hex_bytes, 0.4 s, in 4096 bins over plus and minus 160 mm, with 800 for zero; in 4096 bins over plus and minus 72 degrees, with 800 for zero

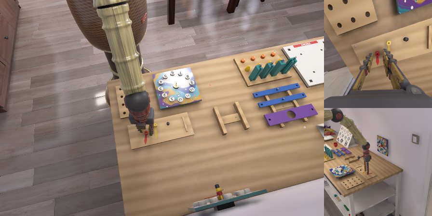R -94 839 312, 1 100 0, 100 -1 -3, 32. Base. Camera 884, -2 89 45, 100 3 0

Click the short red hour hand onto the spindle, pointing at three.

7E87DE86F800800807C25800800800
